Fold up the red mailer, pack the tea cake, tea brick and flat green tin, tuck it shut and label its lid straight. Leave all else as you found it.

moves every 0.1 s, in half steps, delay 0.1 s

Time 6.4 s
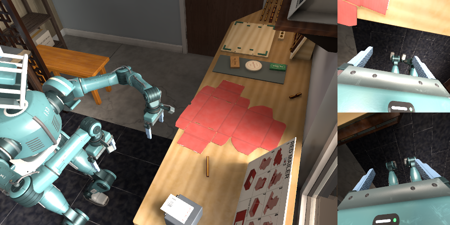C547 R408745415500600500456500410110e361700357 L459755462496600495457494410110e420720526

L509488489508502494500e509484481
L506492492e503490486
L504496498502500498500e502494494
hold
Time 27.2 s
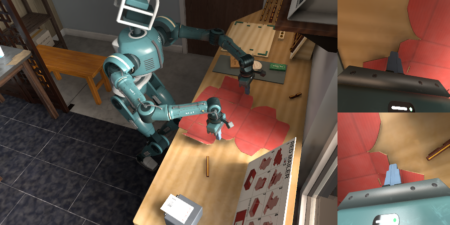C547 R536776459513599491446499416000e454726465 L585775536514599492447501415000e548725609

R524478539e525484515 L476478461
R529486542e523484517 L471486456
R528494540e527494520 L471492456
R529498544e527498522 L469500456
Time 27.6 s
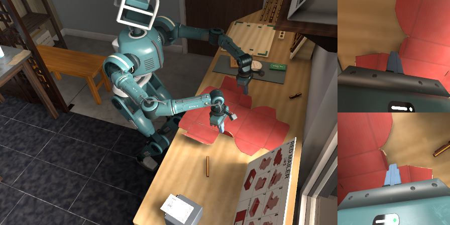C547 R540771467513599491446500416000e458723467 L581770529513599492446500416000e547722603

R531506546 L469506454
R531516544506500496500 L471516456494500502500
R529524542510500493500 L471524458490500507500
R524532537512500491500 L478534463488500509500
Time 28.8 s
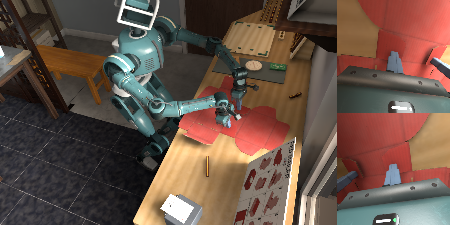C547 R551782483522597506447517417000e464731474 L570781512504597477447483417000e543731595

R438416502495500514500e476456471 L473416556516502501500e518454533
R406446501495498522500e462464462 L461446584524502505500e519470549
R384474503494498526500 L450474605528502506500e520486561
R370496502495498524500 L447496617524502507500e520498577
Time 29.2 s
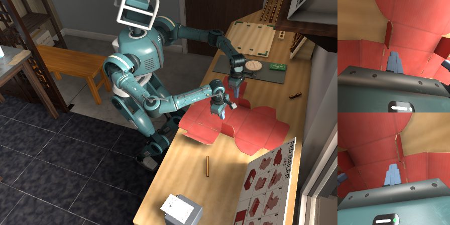C547 R539765483513599503446510416000e459723468 L565764522503599487446490416000e546722602

R370506502497500518500 L447504619518500505500
R372514499499500512500 L447512619510500503500
R372520499 L449520617
R374530499 L449530615
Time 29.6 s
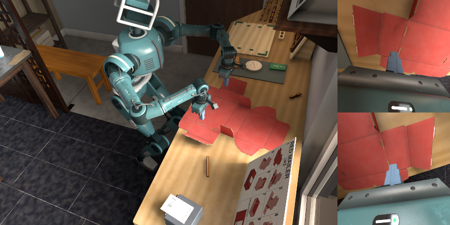C547 R513765483501600500446500416000e443723458 L554764546501600499446500416000e550723621

R386540501 L452542605
R422560501 L466560570
R462572502 L484570533
R490552501 L494550508e496510508
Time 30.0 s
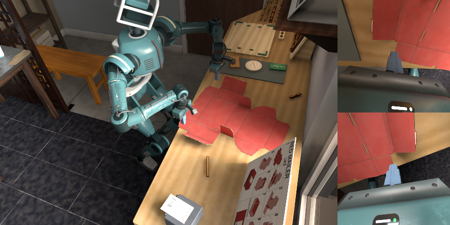C547 R491773483501600500446500416000e423727453 L545772566501600499446500416000e548728641

R498520500 L498520504e498502504
Le500498500
R500500500
hold
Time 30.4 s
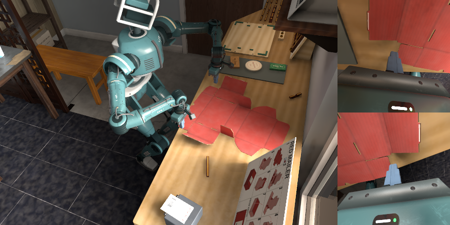C547 R489780483500600500446500416000e421730453 L544779568500600500446500416000e547730643

hold
hold
R498516500 L500516498
R498530498 L500530498
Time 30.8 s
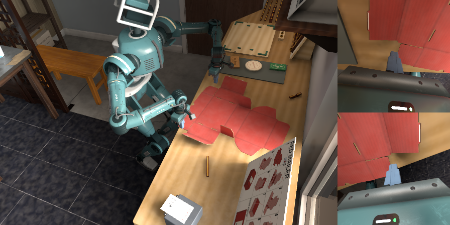C547 R490780483500600500446500416000e421730453 L544779568500600500446500416000e547730643

R498534498 L500534498
R500526498 L500526498
R500520500e498500500 L498520500
R500516500 L498516500
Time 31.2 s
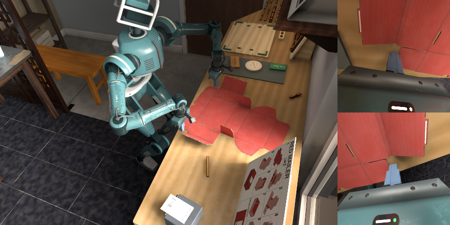C547 R489786483500600500446500416000e420732453 L544785567500600500446500416000e547732642

R502508502 L498508498
R502506506 L498506494
R504506508 L496506492
R507504512 L493504488
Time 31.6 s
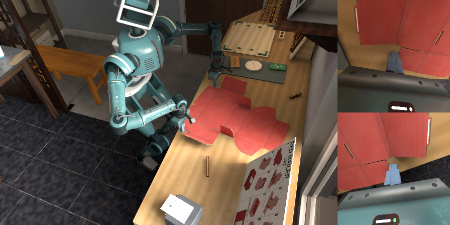C547 R489787483500600499446499416000e421732453 L544786567500600500446501416000e547733642

R507494512 L493494490
R505482510 L496482492
R504470508 L496468492
R507464512 L493464490
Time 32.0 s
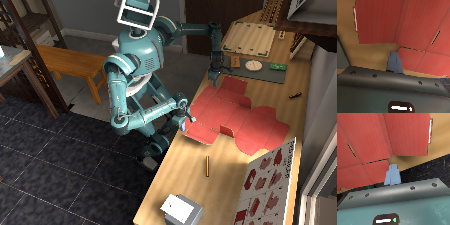C547 R490785484499600499446499416000e422732453 L544784566500600501446501416000e547732641

R509464516 L489464485
R511462519 L487462481
R515464523 L485464477
R518468529 L482468473
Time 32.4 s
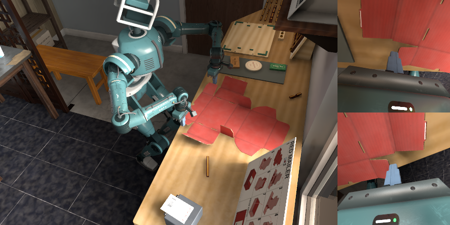C547 R491777487499600499446499416000e424729453 L542776564500600501446501416000e548730638

R522474533 L478474467
R524480539 L476478461
R529490542 L471488458
R529494544 L473494457
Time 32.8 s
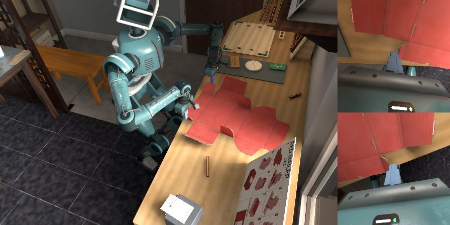C547 R495772493499600499446499416000e431728455 L538771558500600500446500416000e549728632

R529498546 L471498456
R531504546502500498500e545502517 L469504454
R531516544506500496500e533506514 L469514454494500502500e498504462
R529524542510500493500 L473524457490500507500
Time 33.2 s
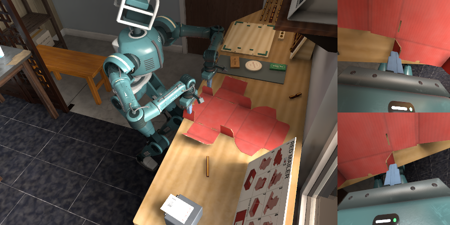C547 R501772502500600500446500416000e440728458 L532771548500600500446500416000e549728621

R524532537512500493500 L476534463488500509500
R520538531514500491500 L480540469486500509500
R513542521514500491500 L487542479486500509500
R507540514512500491500 L491540486488500507500
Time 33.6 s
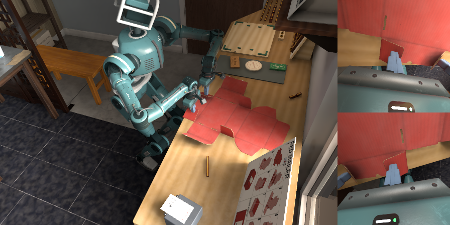C547 R506779510506599509446511416000e444733460 L527778541494599491446489416000e548732618

R502534506508500494500 L496532494490500505500
R500516500506500496500 L500516500494500502500
R500472498502500500500 L500472502
R504430496498496500540 L498428506502500500500
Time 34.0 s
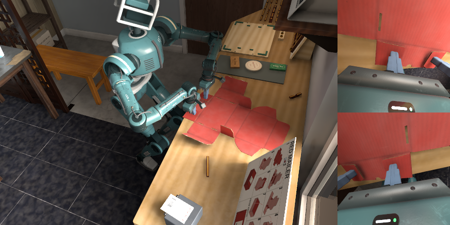C547 R507784511509598515447517417000e440737460 L526783540491599486447483417000e547737620

R516414493494478500540 L490406527506500496500
R529424488492458502540 L479412551512500493500
R539452486488444503540 L467452580517500489500
R545476485488436501540 L461496592521500489500e504478528
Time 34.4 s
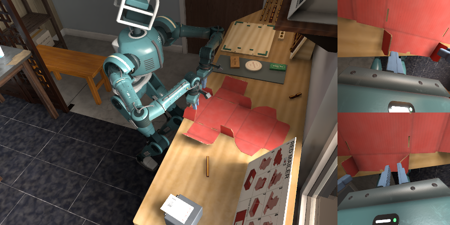C547 R511768509506599512465513407025e446730461 L523765547495599491446489416000e549729621

R545492485488434501540 L472540568516500491500
R545500485488434501540 L488564531
R545508487490434501540 L498550508504500500500
R546512491490432501534e538486526 L500520502
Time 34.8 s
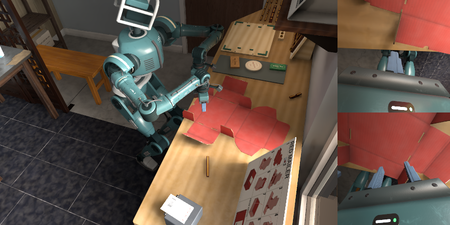C547 R520766506501600505512505401061e455726465 L518774559500600499446500416000e549729626

R542518496492432498500e533488524
R540528500494432498500
R538538504496434498500
R536544506498436498500
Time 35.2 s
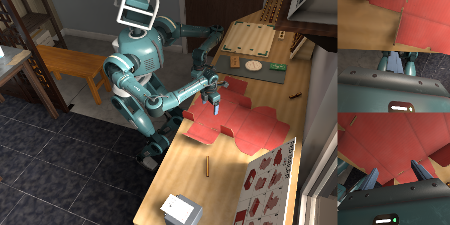C547 R529771505500600500557501418090e462724471 L518774559500600500446500416000e549730626

R531544508500442500500
R524536507500454500500
R512520505500474498500
R504508502500490498500
